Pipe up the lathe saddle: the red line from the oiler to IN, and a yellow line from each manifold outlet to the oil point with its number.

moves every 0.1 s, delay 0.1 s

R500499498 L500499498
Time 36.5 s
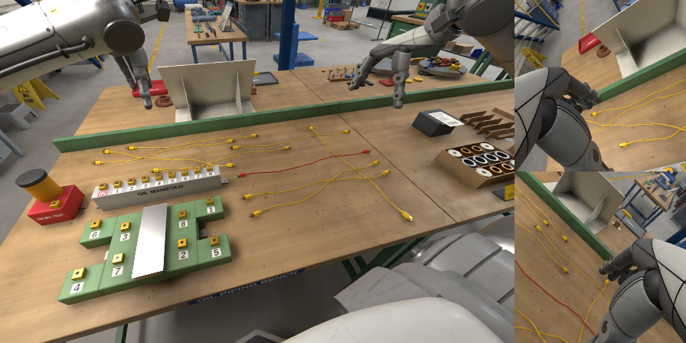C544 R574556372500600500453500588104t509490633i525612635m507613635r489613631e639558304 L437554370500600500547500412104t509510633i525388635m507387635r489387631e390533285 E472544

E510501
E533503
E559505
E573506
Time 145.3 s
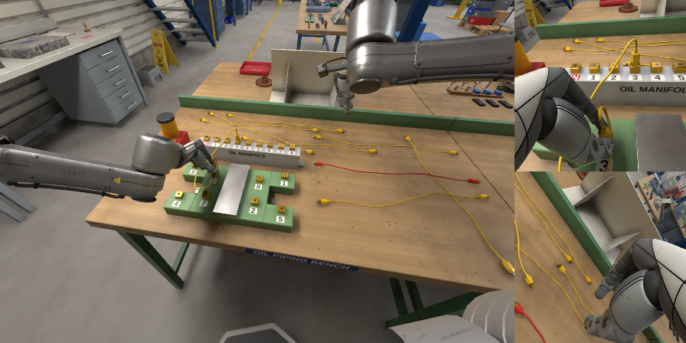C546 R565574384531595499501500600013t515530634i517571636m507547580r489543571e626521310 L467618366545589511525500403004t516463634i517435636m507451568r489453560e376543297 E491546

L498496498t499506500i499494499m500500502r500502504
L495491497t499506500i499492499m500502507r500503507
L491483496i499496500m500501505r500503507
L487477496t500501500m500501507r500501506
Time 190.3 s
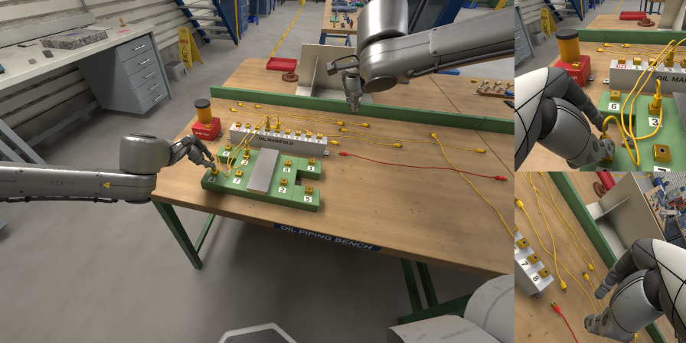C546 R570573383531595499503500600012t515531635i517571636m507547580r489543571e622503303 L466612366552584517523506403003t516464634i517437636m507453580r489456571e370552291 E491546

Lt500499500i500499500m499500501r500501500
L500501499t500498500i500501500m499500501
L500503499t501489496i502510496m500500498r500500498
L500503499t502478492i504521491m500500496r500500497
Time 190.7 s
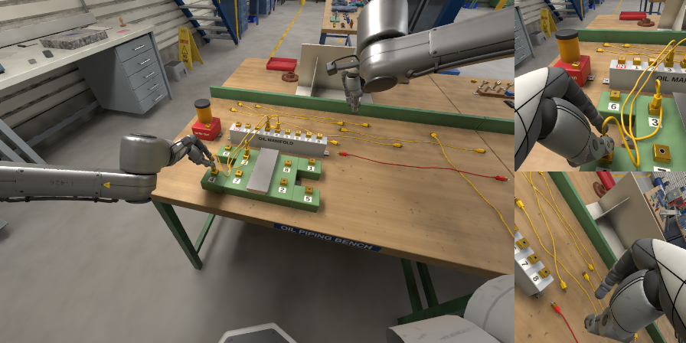C546 R570573383531595499503500600012t515531635i517571636m507547580r489543571e622503303 L466612366552584517522506403000t517462634i517439635m506453580r489457571e370552291 E491546

L500503499t500502501i499496501m500500501r500500501
L500503499i499494502m500500502
L500504499t499503502i499494502
Li499496501
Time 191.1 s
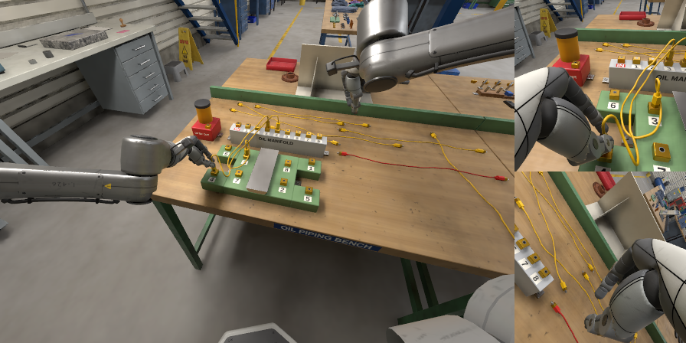C546 R570573383531595499503500600012t515531635i517571636m507547580r489543571e622503303 L466613366552584517522506403000t517460633i517439635m507453580r489457571e370553291 E491546

L500503500t499504501
Lt499505501i500501500
Lt499505501
Lt499505501
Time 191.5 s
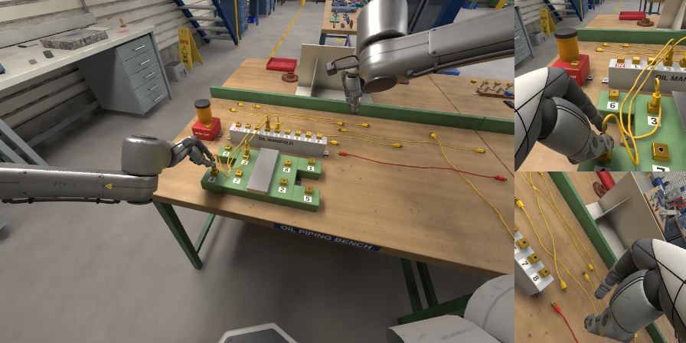C546 R570573384531595499503500600012t515531635i517571636m507547580r489543571e622503304 L467613366552584517522506403000t517460634i517436636m507453580r489457571e370553291 E491546

L499502499
L499501499t499506501i500499499
Lt498509501i499496499
Lt499508500i499493500
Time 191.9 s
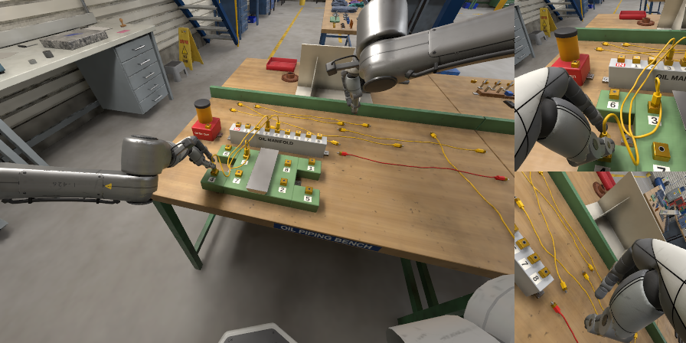C546 R570573384531595499503500600012t515531635i517571636m507547580r489543571e622503303 L466613366552584517522506403004t516464635i517437636m507453580r489457571e370553291 E491546

Lt499502499
Lt500499499
Lt500498500i500499500
Lt500499500
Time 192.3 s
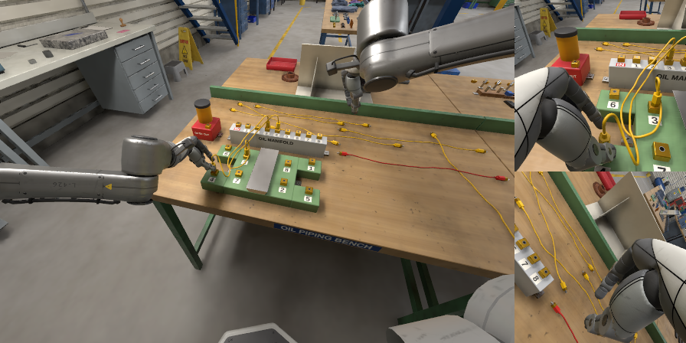C546 R570573383531595499503500600012t515531635i517571636m507547580r489543571e622503303 L466613366552584517522506403011t515469635i516431635m507453580r489457571e370553291 E491546

Lt500499500
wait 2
L500496499
L500494499t500498500i500502500
Lt501495500i500505500
Lt501495500
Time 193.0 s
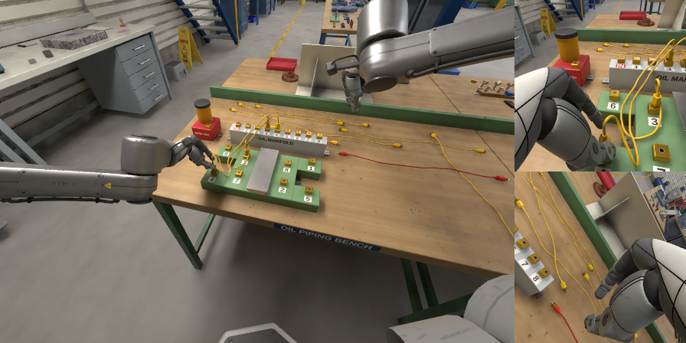C546 R570573383531595499503500600012t515531635i517571636m507547580r489543571e622503303 L466612366552584517523506403010t515468634i517431635m507453580r489457571e370552291 E491546

Lt501495500i501505500
L500499499t500496499i500504499
Lt501488496i502512496m500500498r500499498
Lt500500499i500501500m500500501r500499500
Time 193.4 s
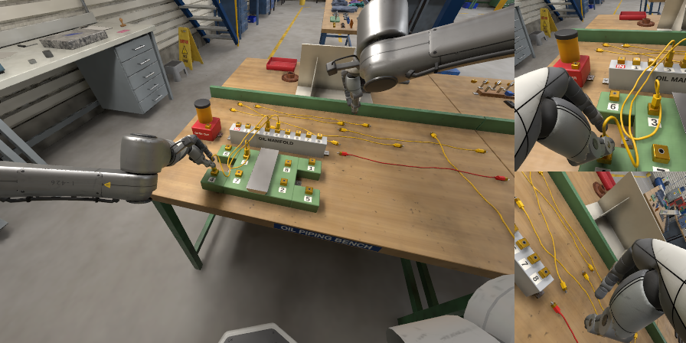C546 R570573383531595499503500600012t515531635i517571636m507547580r489543571e622503303 L466612366552584517523506403000t517462634i517438635m507453580r489457571e370552291 E491546

L500501499t500492497i501508497m500500499r500500499
L500503499t501482493i503518492m500500497r500500497
L500503499t503475490i505524489
L499503499t502476490m500500497r500500497
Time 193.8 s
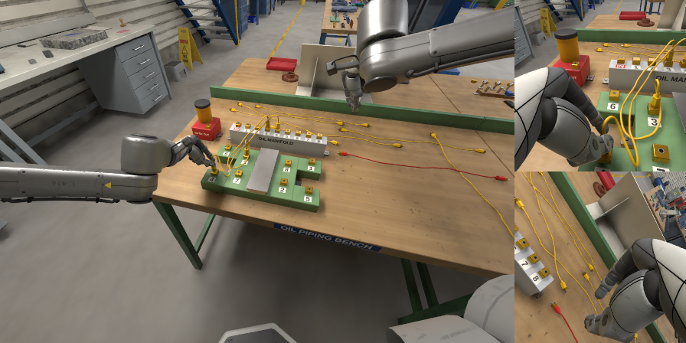C546 R570573383531595499503500600012t515531635i517571636m507547580r489543571e622503303 L467612366552584517522506403000t517459633i518441634m507453578r489456570e370553291 E491546

L499504499t502476490m500500497r500500497
L499505499t502477490i504522489m500500497r500500497
Lt502479492i504519491m500500497r500499497
Lt502482493i503517493m500500497r500499497
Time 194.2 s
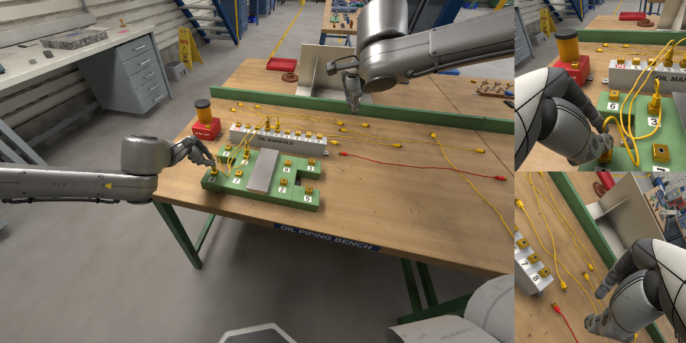C546 R570573384531595499503500600012t515531635i517571636m507547580r489543571e622503303 L466612366552584517522506403000t517458633i518442634m507453574r489456565e370553291 E491546

Lt501483494i503515494m500500497r500499497
Lt501485495i502514495m500500497
Lt501487496i502512496m500500497r500499498
L499505499t501488496i502511496m500499497
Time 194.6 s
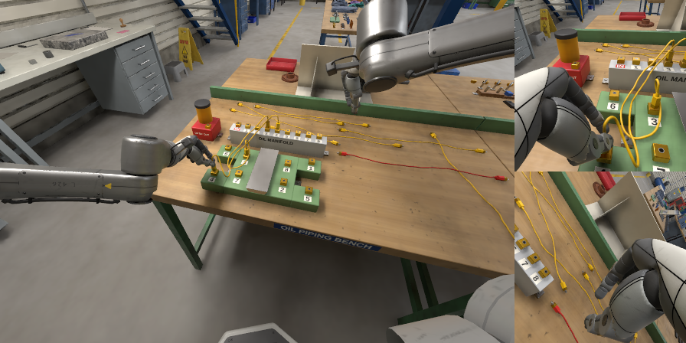C546 R570573384531595499503500600012t515531635i517571636m507547580r489543571e622503304 L466612367552584517522506403000t517458633i518442634m507452570r489455562e370553291 E491546

L498506498t501490497i502509497r500499499
L498508498t500493498i500506498
L499510499t500495499i500505498
L500512499t500496499i500504498m500500501r500500501
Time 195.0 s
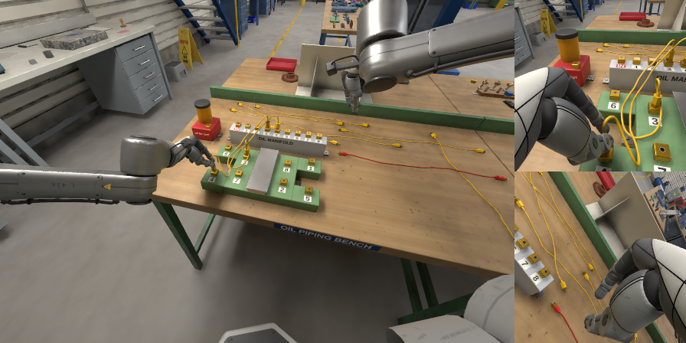C546 R570573384531595499503500600012t515531635i517571636m507547580r489543571e622503304 L466613366552583517522506403000t517459633i518441635m507451568r489454560e369554291 E491546

L500514499i501504499m500500502
L500516500t500494499i501508498
L500517500t501489497i502514495r500500501e503509503
Lt501485495i503518493e503507503
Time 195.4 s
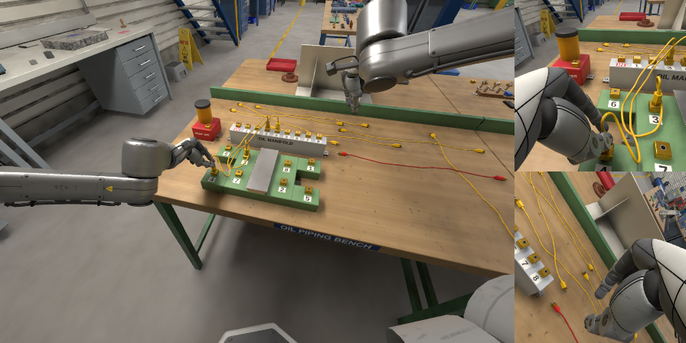C545 R570573384531595499503500600012t515531635i517571636m507547580r489543571e622503304 L466614367552583517522506403000t517457633i518439635m507451569r489454561e369556291 E491546

Lt501489496i502514494m500500499r500500499
Lt500492498i501511496
Lt500495499i500509497
L498512500t500495499m500500499
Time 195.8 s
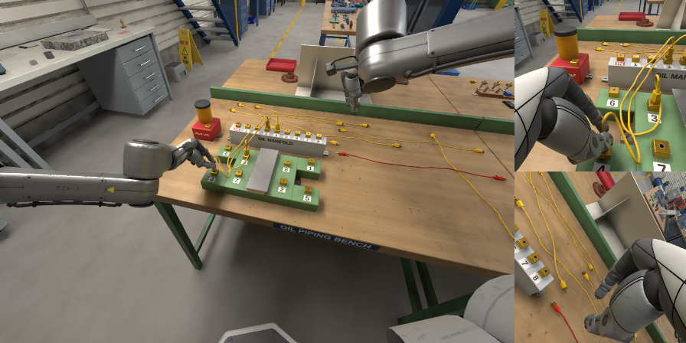C545 R570573384531595499503500600012t515531635i517571636m507547580r489543571e621503305 L466615367553583518522507403000t517457633i518440635m507451569r489454561e369556292 E491546

L498505500t499499499i500504498m500501502r500501502
L498498500t499507501i499496500m500502507r500502506
L498497500t498511501i498491500m500500507r500503508
Lt498511501i498489501m500500505r500502507
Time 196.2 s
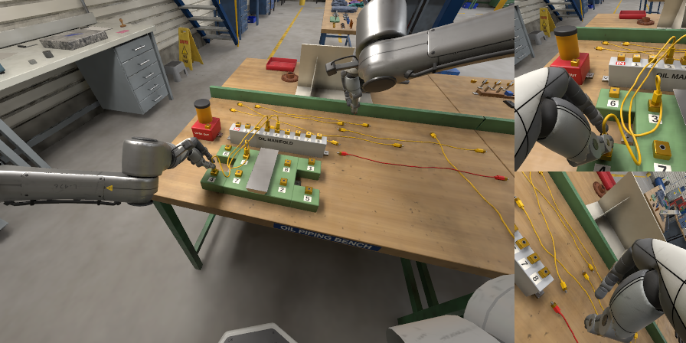C546 R570574384531595499503500600012t515531635i517571636m507547580r489543571e622503303 L466614366552584517522506403000t517461633i518438635m507453573r489456565e369554291 E491546

L498496497t498509501i499493501r500500505
L497492497t500503500i500498500m500500502
Re498501503 L494488497m499500502e497487496
L490483496t500499500m499500502
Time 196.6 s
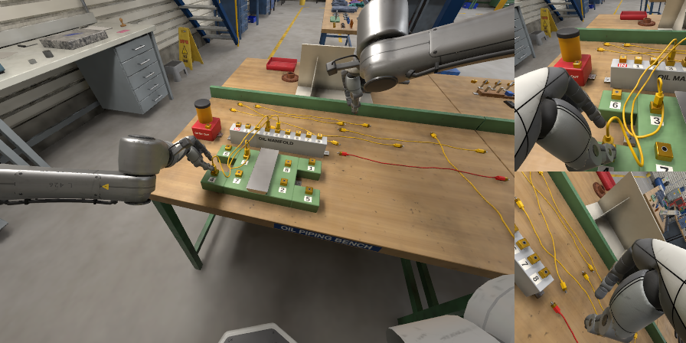C546 R570573383531595499503500600012t515531635i517571636m507547580r489543571e622503303 L465612366552584517523506403014t515471634i516430635m507452577r489456571e369553290 E491546

L484477495499500502500t500499500m500500502
L480472495498499504500m500500502
L475468495497499507500
L471467496495499509500
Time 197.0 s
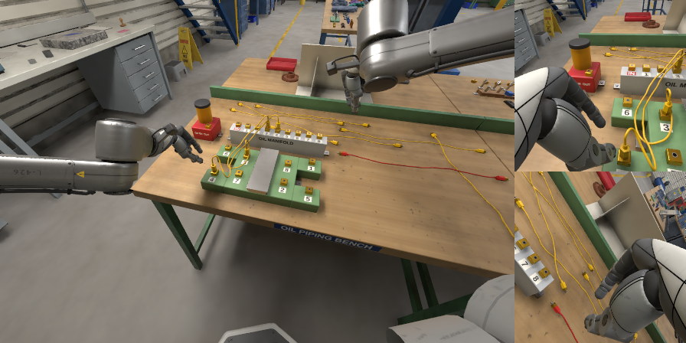C546 R570573383531595499503500600012t515531635i517571636m507547580r489543571e622503303 L458602364548586516523505403013t515470634i517429635m507453580r489456571e366543285 E491546

L468467497494499511500e501452484
L465467497494499514500
L461469497493498516500
L459473496493498517500
